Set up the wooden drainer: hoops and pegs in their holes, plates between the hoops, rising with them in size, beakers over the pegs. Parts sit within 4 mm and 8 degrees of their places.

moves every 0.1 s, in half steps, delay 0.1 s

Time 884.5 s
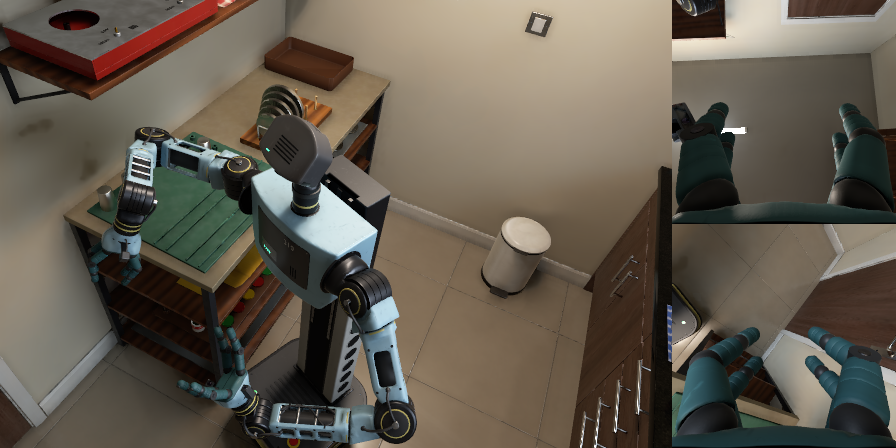C546 R387748438465588468413456476050t519467631i519533631m481533631r481467631e394721528 L457733377453414517462502407112t519566631i519434631m481434631r481566631e558765367

R488508531501508496500
R472518554501516493500
R459524585503524490500
R452528610503528487500
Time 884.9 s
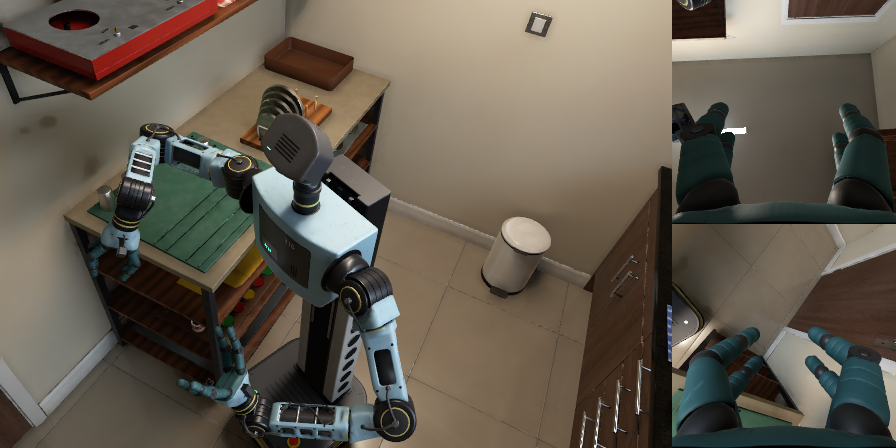C546 R383751447466590472410460484050t519467631i519533631m481533631r481467631e398721535 L457733376453414517462502407112t519566631i519434631m481434631r481566631e558765367

R449528623503532487500
R448532625503532484500
R446532624504532485500
R445532622504534485500
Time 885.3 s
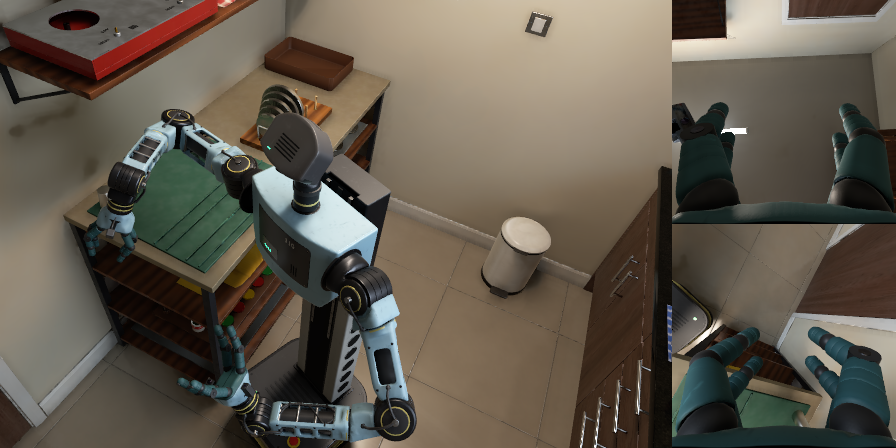C546 R375756465469592477405468498050t519467631i519533631m481533631r481467631e409719551 L457733377453414517462502407112t519566631i519434631m481434631r481566631e558765367

R446532624504534485500
R446532624503534487500e561490549
R446532624503532487500
R446532624504532485500
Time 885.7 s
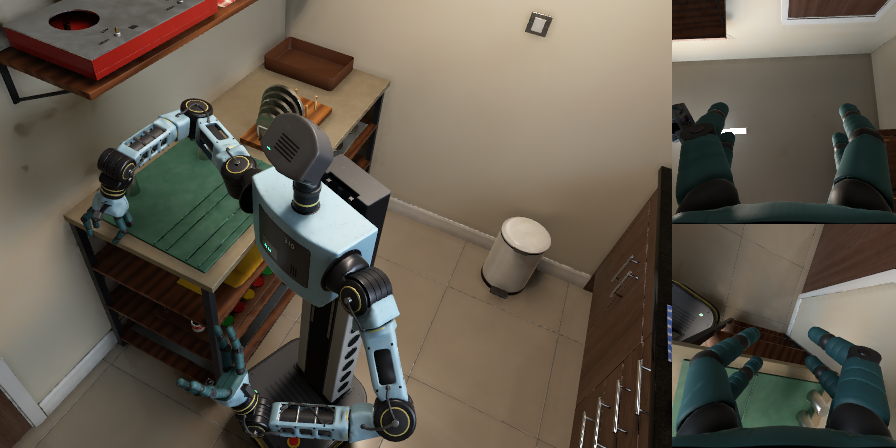C546 R365762488474595485404477518050t519467631i519533631m481533631r481467631e420717560 L457733377453414517462502407112t519566631i519434631m481434631r481566631e558765367

R446532624504532485500
R446532624504534485500
R446532624506534487500
R446532624506534487500
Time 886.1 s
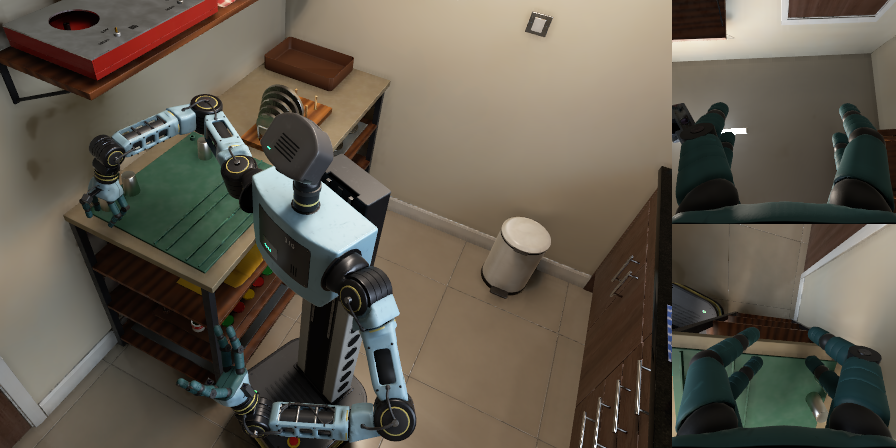C546 R357767507480597490407484533050t519467631i519533631m481533631r481467631e425715563 L457733377453414517462502407112t519566631i519434631m481434631r481566631e558765367

R446532624504532488500e502504501
R446532624503532487500
R446532624503532487500
R446532624504532485500
